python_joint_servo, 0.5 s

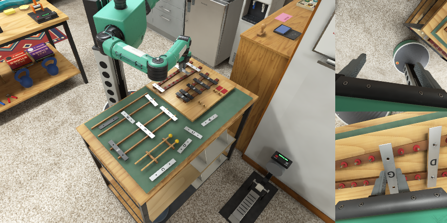R joints 93 24 -99 113 -90 82 -64, 477 -31 81, 0 0 -100, 46 89 0, 23. L joints 115 78 -84 122 -68 113 -132, 402 398 310, 0 0 -100, 0 -100 0, 110. Torso joints 605. Base. Camera 788 -1220 1054, -22 62 -76, 94 33 0
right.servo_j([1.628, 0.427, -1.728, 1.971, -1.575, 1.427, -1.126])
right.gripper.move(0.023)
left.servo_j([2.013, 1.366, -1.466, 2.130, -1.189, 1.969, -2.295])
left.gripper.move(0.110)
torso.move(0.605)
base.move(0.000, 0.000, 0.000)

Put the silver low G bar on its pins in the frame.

right.servo_j([1.600, 0.437, -1.751, 1.979, -1.614, 1.406, -1.122])
right.gripper.move(0.015)
